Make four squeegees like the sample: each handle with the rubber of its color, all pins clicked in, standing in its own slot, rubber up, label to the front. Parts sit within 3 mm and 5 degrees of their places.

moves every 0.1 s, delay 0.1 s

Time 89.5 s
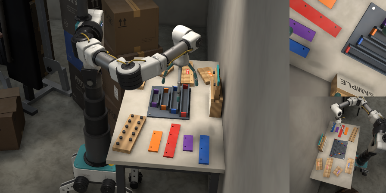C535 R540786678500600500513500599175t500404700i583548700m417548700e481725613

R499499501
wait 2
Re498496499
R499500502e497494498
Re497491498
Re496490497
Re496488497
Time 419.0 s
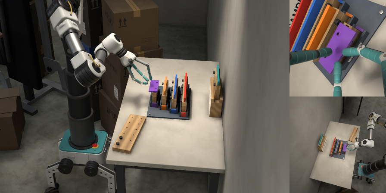C535 R501810733568572490429569510016t500484697i512507697m488507697e433748654

R487527504495499457500t500494502e482535516
R493530503494498458500e488537522
R502527503495498463500e496532524
R510520502496498471500
R514512501498499481500
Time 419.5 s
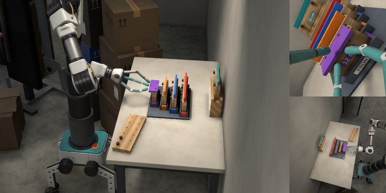C535 R501818733597520487480598503031t500478699i519511700m481511700e427765663

R513506500
R509502499
hold
R502499501
hold
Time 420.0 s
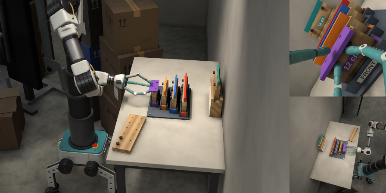C535 R505819733598512487488599502031t500478699i519511700m481511700e428767665

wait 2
Rt500503500i497498500m503498500
Rt500505500i495497500m505497500
hold
Rt500505500i495497500m505497500
Rt500505500i495497500m505497500
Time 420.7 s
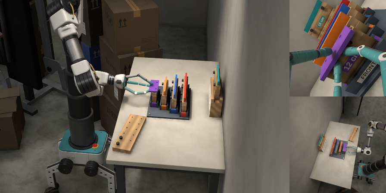C535 R505819733598512487488599502021t500483699i514508700m486508700e428767665

Rt500505500i495497500m505497500
Rt500505500i495497500m505497500
Rt500499500i495497500m505497500
Rt500499499i494496499m506497499
Ri494496499m506496499
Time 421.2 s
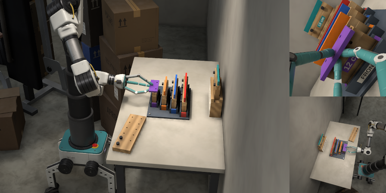C535 R505819733598512487488599502011t500486700i509506701m491506700e428767665

Rt500503499i497498499m502498499
Rt500508498i494496497m505496497
Rt500512497i489493495m510493495
Ri489492494m511492494
R499498501i488492495m512492495
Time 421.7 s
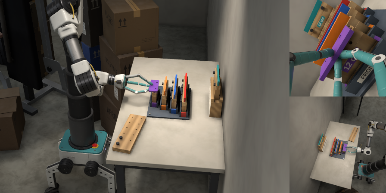C535 R505819733598512487488599502005t500487699i505504700m495504699e428767665

R499496501t500510497
R499493501500500502500i489492495
R500486500501500508500
R501479500502500516500
R502471499503500527500
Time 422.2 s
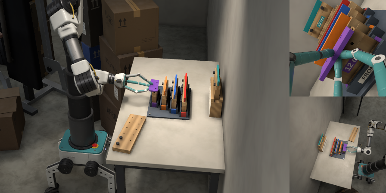C535 R505818733598515487485599502004t500487699i505504700m495504699e428766664

R503466499504499536500e504456469
R504464500504499540500e507456472
R504467501504499541500
R505473503503499541500
R506478503501500540500
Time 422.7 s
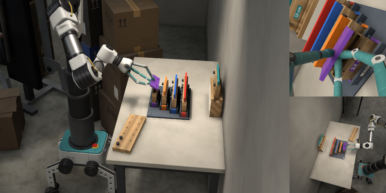C535 R507808731577562489438578508004t500487699i505504700m495504699e432748653

R508484503499501540500
R510489503497502540500
R510493504496502538500
R508495504496501531500
R505496504497501522500
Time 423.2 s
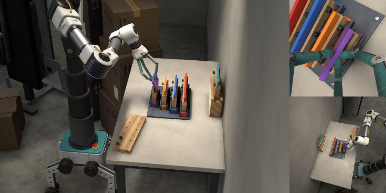C535 R509805731534593486407535508004t500487699i505504700m495504699e450735659

R501497503498501513500
hold
hold
hold
hold
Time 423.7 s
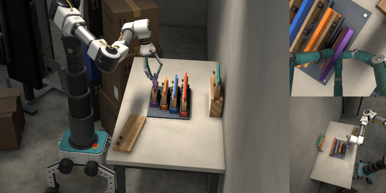C535 R509805732519597484403521508004t500487699i505504700m495504699e455734662

R500503501
R500507501499501501500
R501508500499501503500
R501505501500501504500
R501502501500501505500
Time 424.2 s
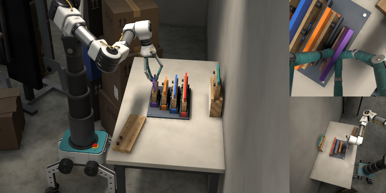C535 R509807731517597483402519509004t500487699i505504700m495504699e455734662

R500500501501501506500
R501500501500501507500
R501499501501502508500
R501499501501501508500
R502498502501501509500
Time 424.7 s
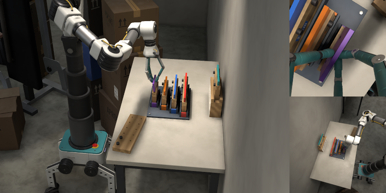C535 R509808731507598484401508511004t500487699i505504700m495504699e458733664

R504499502501501509500
R507500502501501509500
R506501502
R503500502500501503500
hold
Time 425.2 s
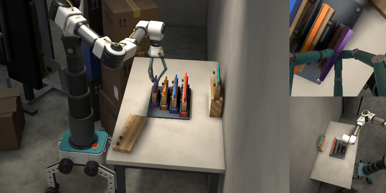C535 R511809732496599485401498512004t500487699i505504700m495504699e461733667

hold
hold
R499501502
R499502503
R499502505
R500501506
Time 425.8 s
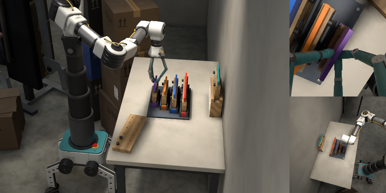C535 R511809732496599485401498513004t500486699i505504700m495504699e461733668

R499501504503500500500
R499502501506500499500
R498503498509500499500
R498503496510500499500
R499503495510500499500
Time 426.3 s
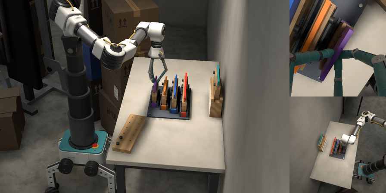C535 R511811733497600492401498513004t500486699i505504700m495504699e458734665

R499503494509500499500
R499502494
R499501496
R499502498500500500500
R499503501498500500500
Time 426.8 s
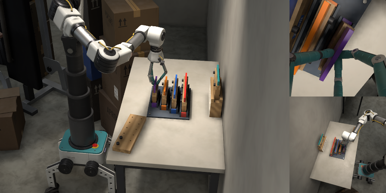C535 R511812731497600501401497512004t500486699i505504700m495504699e453734661

R499503503
R499502505
R499502504
R499502503
R499503501
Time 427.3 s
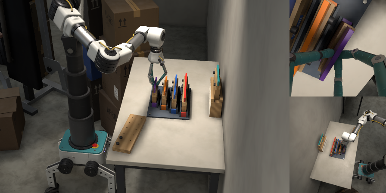C535 R511813732497600499401497513004t500486699i505504700m495504699e454735662

R499503501
R499502501
hold
R499500501
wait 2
Rt500505499i494496498m505496498
R499499501t500499500i500500501m500500501
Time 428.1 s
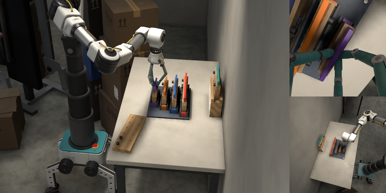C535 R511814732497600499401498513006t500485700i505504700m495505700e454736662

R499498501i501500500m499500500
R499497501t500499500i501501500m499501500
R499495501t500498500i502501499m498501499
R498492501t500498500i503501500m497501500
R494486499t500493500i511505500m490505500
R488481495t500495500
R480480484t500498500m493503500
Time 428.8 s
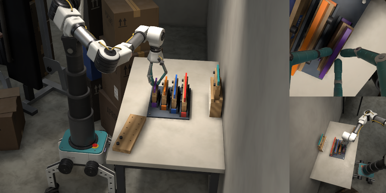C535 R510812731497600499401497513020t500480700i512508700m488508700e454735661

R473483472t500502500
R468490455500500499500e455482462
R466496442
R466501433501500499500
R466503429501499499500
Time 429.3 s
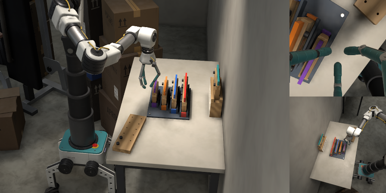C535 R499807715499600500401499513026t500480700i517510700m483510700e441729650

R467504427500499499500
R467505427
R468505427499500499500
R468506428
R468509429
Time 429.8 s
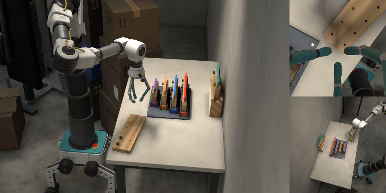C535 R484810682500600500401500512026t500480700i517510700m483510700e408718636

R469515431
R470525433
R472533437
R474536443
R478534451
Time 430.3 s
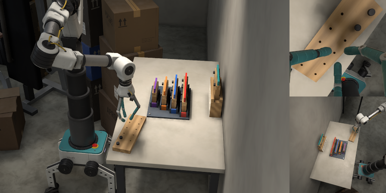C535 R473819658500600500401500512026t500480700i517510700m483510700e393711634

R483527463
R488518476
R493509487
hold
hold
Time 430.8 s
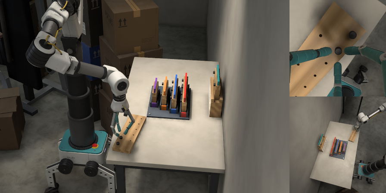C535 R468829645500600500401500512026t500480700i517510700m483510700e388709634

R499499501
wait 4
R500499502
hold
hold
R499498502
R499498502
hold
hold
R499502501
R499507502500499500500
